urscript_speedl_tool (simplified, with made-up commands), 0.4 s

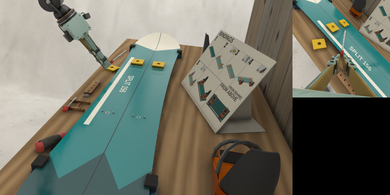R -161 429 1159, 60 79 11, 48 -25 -84, 12. Base. Camera 483, 3 46 89, 100 -7 0

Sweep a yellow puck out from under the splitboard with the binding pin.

speedl(in_tool([0.063, -0.009, 0.036, -0.52, 0.67, 0.70]), a=5)
rq_move(255)
set_base([0.000, 0.000, 0.000])
